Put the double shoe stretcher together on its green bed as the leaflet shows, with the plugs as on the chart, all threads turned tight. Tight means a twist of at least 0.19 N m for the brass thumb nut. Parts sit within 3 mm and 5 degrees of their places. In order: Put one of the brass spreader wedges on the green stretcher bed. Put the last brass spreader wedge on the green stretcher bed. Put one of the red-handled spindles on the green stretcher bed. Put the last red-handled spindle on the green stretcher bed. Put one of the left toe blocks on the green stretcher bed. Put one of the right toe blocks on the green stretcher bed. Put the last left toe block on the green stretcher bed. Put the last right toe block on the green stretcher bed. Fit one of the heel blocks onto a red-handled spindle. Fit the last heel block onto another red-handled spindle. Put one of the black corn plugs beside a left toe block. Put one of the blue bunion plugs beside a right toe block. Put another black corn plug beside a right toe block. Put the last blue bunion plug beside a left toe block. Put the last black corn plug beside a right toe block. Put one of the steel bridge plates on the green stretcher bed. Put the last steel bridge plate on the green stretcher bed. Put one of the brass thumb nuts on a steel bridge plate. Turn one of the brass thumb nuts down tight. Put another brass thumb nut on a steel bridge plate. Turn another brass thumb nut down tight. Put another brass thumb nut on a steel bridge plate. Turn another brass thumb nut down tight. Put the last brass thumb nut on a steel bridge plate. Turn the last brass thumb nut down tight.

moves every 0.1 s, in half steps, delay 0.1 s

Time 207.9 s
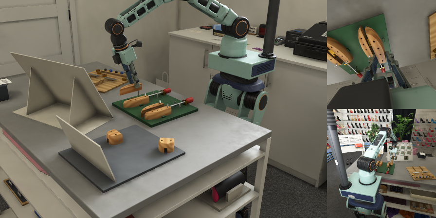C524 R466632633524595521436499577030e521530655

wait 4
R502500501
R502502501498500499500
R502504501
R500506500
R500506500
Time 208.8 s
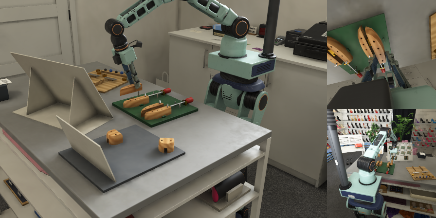C524 R466632634525595520436500577030e520530656

R500504500
R500504500
R500504500
R500504500
R502504501
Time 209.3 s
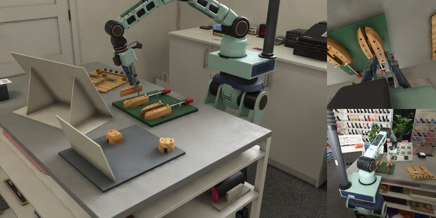C524 R466634633525595521436500577030e520531656

R502506501
R500506500499500502500
R498506499
R498504499
R500504500
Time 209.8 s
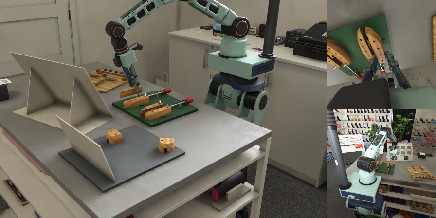C524 R466635633524595520436500577030e520531656

R500504500
R500506500
R500506500
R500500500
hold
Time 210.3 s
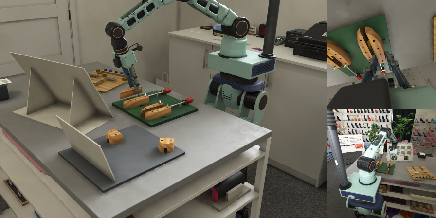C524 R466636633524595520436500577030e520532655

hold
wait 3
R497500501
R497500501501500503500
R502500501
R506500499
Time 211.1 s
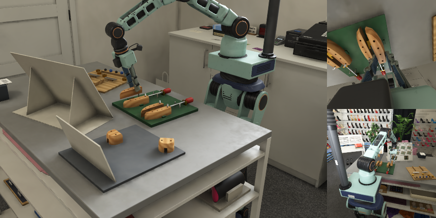C524 R466636634524595520436500577030e520531655

R502502497
hold
R497500501
R498500506
hold
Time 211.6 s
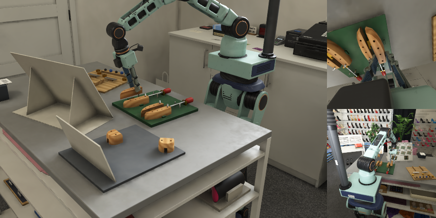C524 R466636633523595521436499577030e520531655

R498500503
R499500497
R503500495
R502500497
R499500502
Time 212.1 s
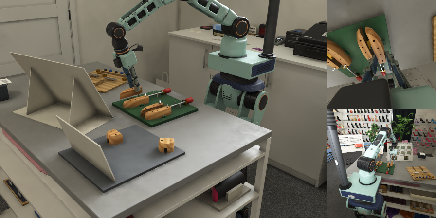C524 R466636633523595520436499577030e520531655

R499502502
hold
hold
hold
R500502500499500502500
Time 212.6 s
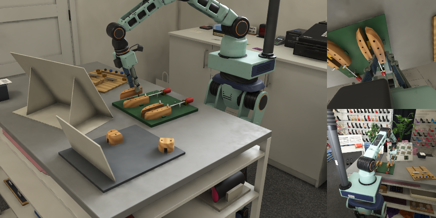C524 R466637634523595520436499577030e520531655

R500506500499500504500
R501506498501500506500
R501508498
R500510500
R499510502
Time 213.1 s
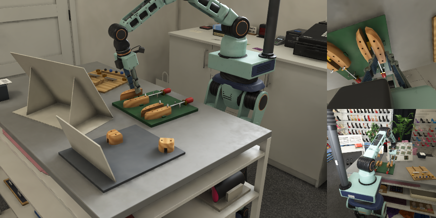C524 R466638633520596521436497577030e521530655

R500508500
R498508499
R500510500
R500510500
R500510500
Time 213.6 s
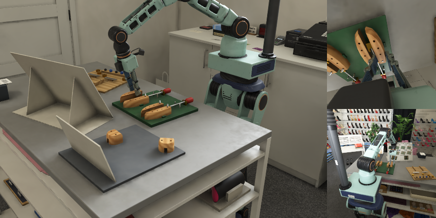C524 R466641633520596521436497577030e520531655

R500510500
R500510500
R500510500
R500506500
R500502500
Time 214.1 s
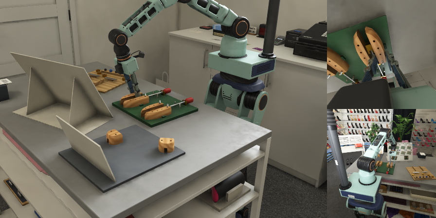C524 R466644633520596521436497577030e520533654

hold
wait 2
R500502500500500500510
R500500500500500500508
hold
hold
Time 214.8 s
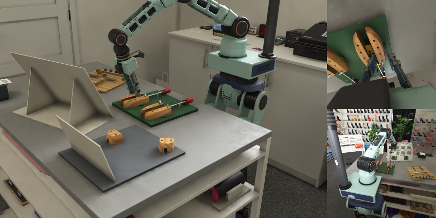C524 R466644634520596520436497577038e520533654

hold
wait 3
R501498498
R500490500
R498476499
R499456494
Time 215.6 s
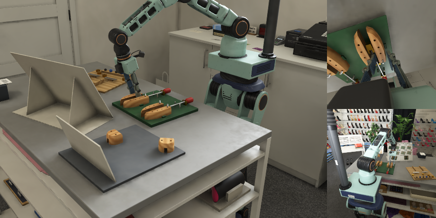C524 R466643633520596520436497577038e520532654

R499444487500498500500
R498452477496488499500
R496470469491472499500
R495484456486454500500
R493490445480442501534
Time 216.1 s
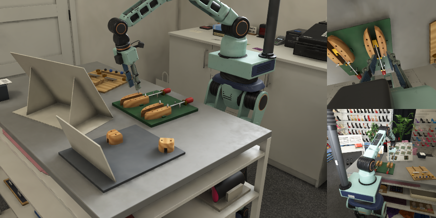C524 R466631629519596519429500570038e523528655

R494496436479436503500
R491500430481434504500
R490502427482434505500
R490502427484432506500
R491500430486434507500
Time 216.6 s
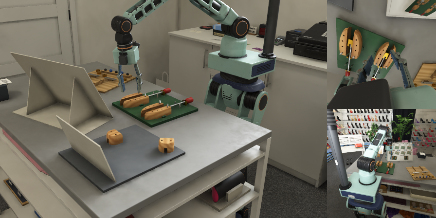C524 R464630611507599510402506517071e523527654

R493500426485434509500
R493500426488434511500
R492500428490434512500
R492500428491432513500
R491502430492434516500
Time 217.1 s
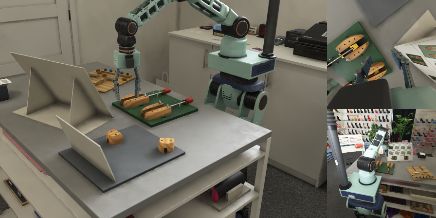C524 R462630591496600500411496455072e523531650

R490500427494434517500
R490500427495434518500
R492500428497434519500
R492500428499434521500
R492500428500436522500
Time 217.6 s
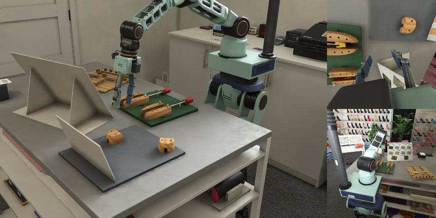C524 R459630573485598490451484414072e523536645

R490500427502436523500
R490500427504436527500
R492500428506436528500
R493502434506438528500
R492504440506442528500
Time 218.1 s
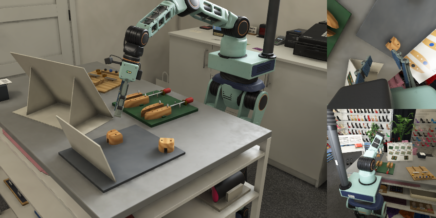C524 R457630552472594479519484403072e525544637

R493504452507448526500
R496504462507456522500
R496510466505472515500
R495518468500488507500
R498520477501496503500
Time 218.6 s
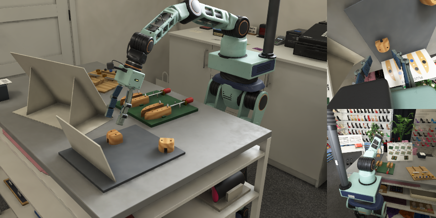C524 R456632539464589472561499421072e526551632

R498516492
R499508497
R500504500
hold
hold
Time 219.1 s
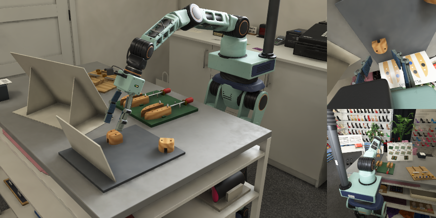C524 R455635536463589471562500422072e527556629

hold
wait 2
R500508500
R503518499499500502500
R503528499
R500530500
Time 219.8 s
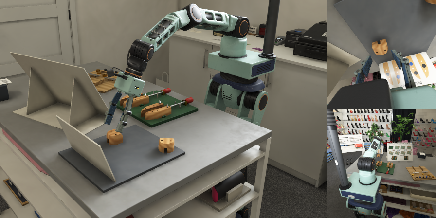C524 R456637536463588471562500422072e527556629

R500532500
R500530500
R500522500
R500514500
R500508500
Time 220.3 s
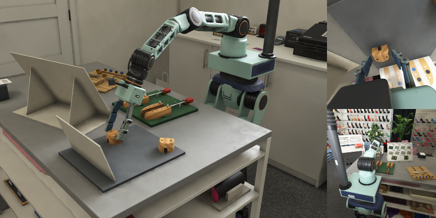C524 R456644536463588471562500422072e527560628

hold
hold
R500500500500500500474
hold
hold
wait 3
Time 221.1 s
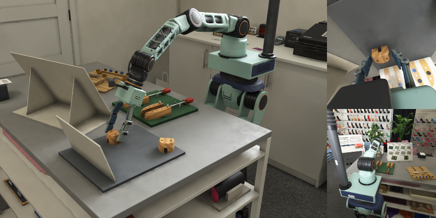C524 R456646536463588471562500422071e527560628

hold
hold
hold
hold
R500488500
R501476503
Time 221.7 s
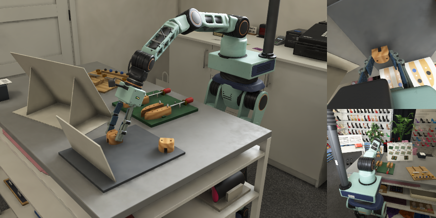C524 R456646536463588471562500422055e527560628

R508460513498500499500
R516452520498504496500
R520456527497522486500
R524472530495540475500
R529482536494552472500
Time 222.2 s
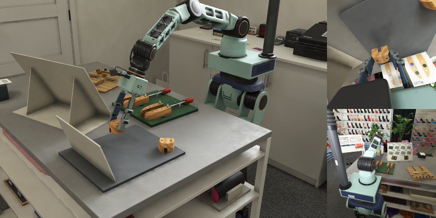C524 R459636540465589472556496417055e527549632

R538484548494558470500
R542484553495560471500
R543484554498562470500
R542486556500564471500
R542486556503562473500
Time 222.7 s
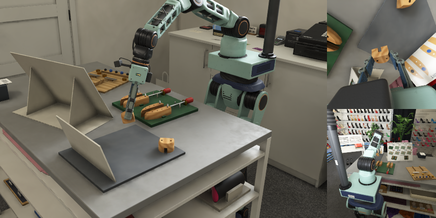C524 R468632552477596482502482402055e528538637

R545488555505564474500e505472518
R545490555506564476500
R542492556507564478500
R542492556509564479500
R543494554512564482500
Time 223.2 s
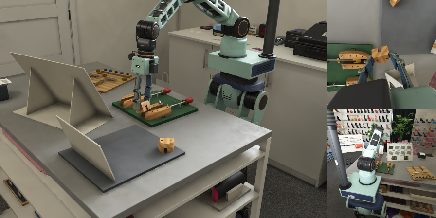C524 R480629568492599494442490419055e530529642

R542498556514564483500
R543500554514564485500
R543500554518566488500
R543502554520564487500
R543504554522564488500
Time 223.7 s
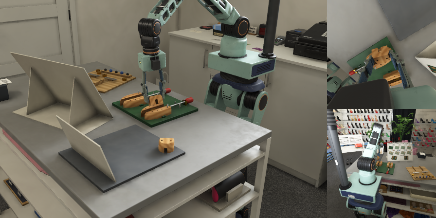C524 R492628583506600506406508468055e534522644

R542506556523562491500
R542508556523564494500
R542508556527564496500
R542508553529562495500
R539510549529560495500
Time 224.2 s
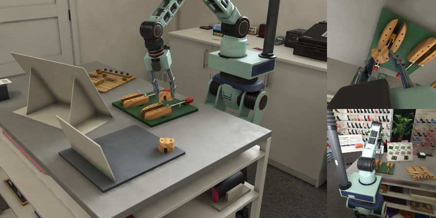C524 R502629597520597516404516524055e537519645

R534510543530556498500
R527508536529550500500
R521510526523542501500
R520516525516526501500
R519520526507510500500
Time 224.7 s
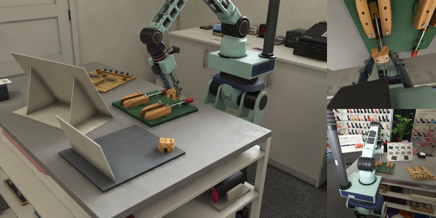C524 R512632609534590528433503574055e539520642

R514520516
R504516505500500500500
R500510500
hold
R500500500
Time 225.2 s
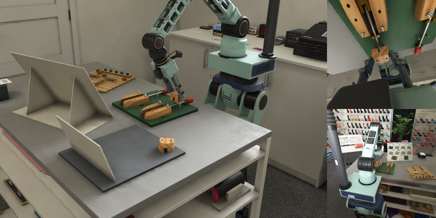C524 R514637613536589529437500577055e538520642

hold
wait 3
R500502500
R500506500502500501500
R500510500502502501500
R501512498502502501500
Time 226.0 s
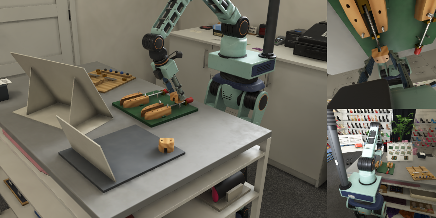C524 R514638613535589529437500577055e538521642

R500510500
R500510500
R500510500
R500512500
R500512500
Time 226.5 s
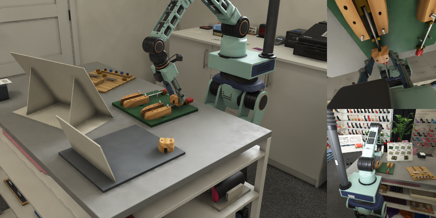C524 R514641613535589530437499578055e538522640

R500510500
R500508500
R500510500
R500510500
R500510500
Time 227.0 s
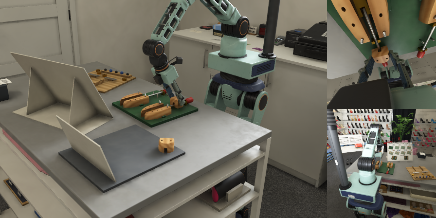C524 R515644613535589530437499578055e537524640

R500510500
R500510500
R500508500
hold
R498500499500500500500
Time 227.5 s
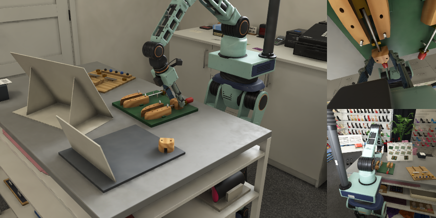C524 R514645613535589529437499578055e536525639

hold
R500500500502500501500
hold
hold
hold
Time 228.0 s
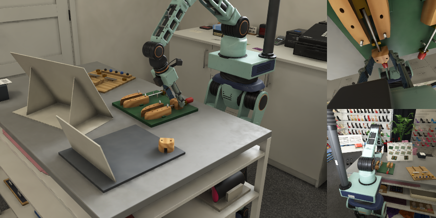C524 R514645613535589530437499578055e536525639

R500502500500500500512
hold
hold
hold
hold
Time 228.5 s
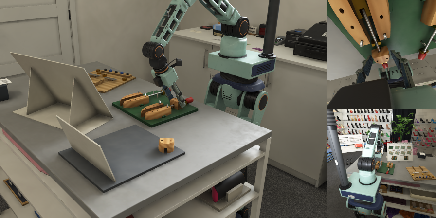C524 R514645613535589530437499578067e536525639

R500490500
R500480500
R501462496
R499446490
R496446476501510506500
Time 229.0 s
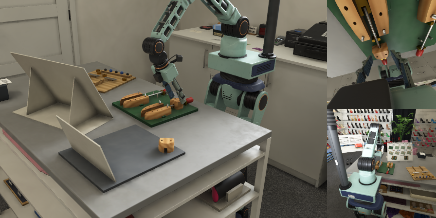C524 R514639612535589530437499578067e537523640

R495464463502524511505
R493480448501542517500
R491490432499556521500
R489494421497562522500
R486498415497564522500
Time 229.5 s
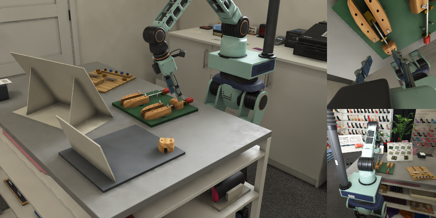C524 R513632598531594518469492595072e542519640

R487500413495564518500
R487500410494566517500
R487500410493568515500
R489500410491568511500
R487498413488566507500
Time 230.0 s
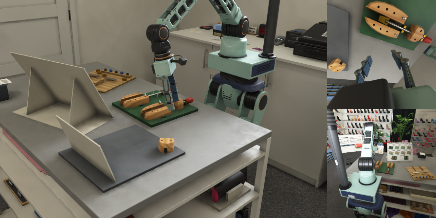C524 R509631574520598497532496595072e548521633

R486498412487568506500
R487500413486568503500
R487500410486568500500
R487500410484566499500
R487500410483566496500
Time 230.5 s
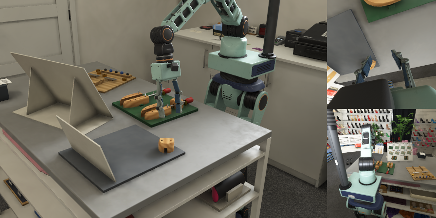C524 R506631550509597476582506557072e552525627

R488498416481564492500
R486500422479564491500
R489502436480556490500
R493504448480548490500
R493510460485534493500
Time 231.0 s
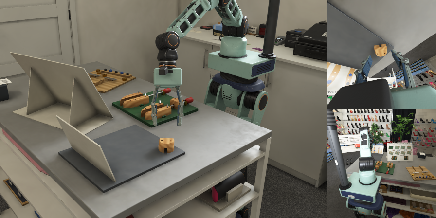C524 R503630529498591458600503503072e555531620

R494518465493518496500
R496520473498506499500
R498516489
R499510497
hold
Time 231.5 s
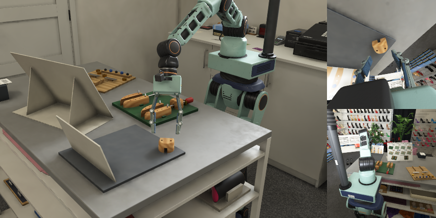C524 R502634522495589454600500490072e556536617

R500502500
hold
hold
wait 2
R502508501
R503518502497500501500
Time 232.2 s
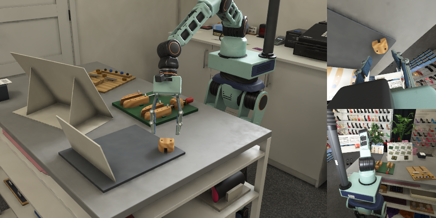C524 R502635522495589454600500490072e556536617

R503528502
R502530501
R502532501
R500528500
R500522500
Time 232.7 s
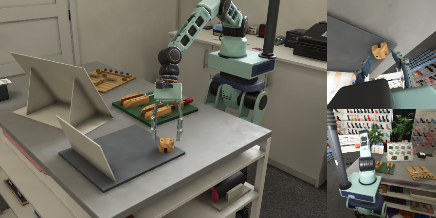C524 R503642523495588453600500490072e554539616

R500516500
hold
hold
R500500500500500500474
hold
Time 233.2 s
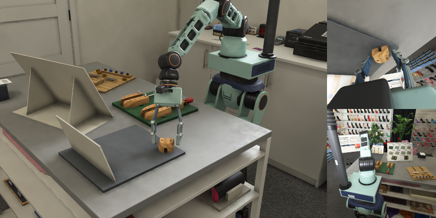C524 R502645523495588453600500490072e554541616

hold
hold
hold
hold
hold
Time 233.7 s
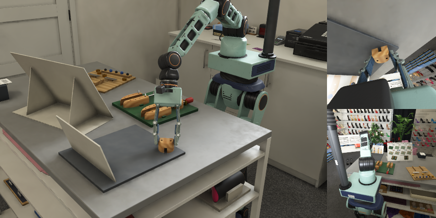C524 R502645523495588453600500490055e554541616

hold
R500490500
R499476502
R498460513500498500500
R498452529503492502500
R495456552510474507500
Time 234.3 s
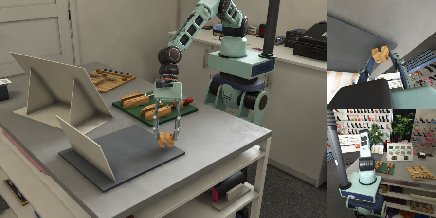C524 R502639525495588453600501491055e554537617

R492466571517456511500
R489476593521444511500
R489482609522438510500
R489484617521436509500
R487484616518436505500
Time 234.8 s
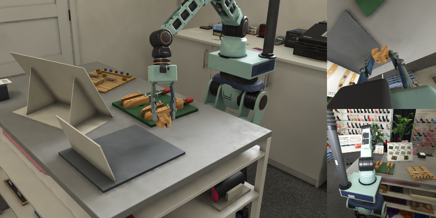C524 R500632548504594467593509537055e551526626

R487486616518434502500
R487488616516432501500
R488492614514434500500
R487494616514434497500
R487498616512434493500
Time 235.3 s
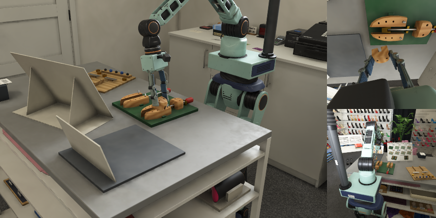C524 R496628579515598488554502584055e545519637

R487502616511434490500
R486504617510434488500
R487506616510434485500
R488510614506436483500
R487514616505436482500
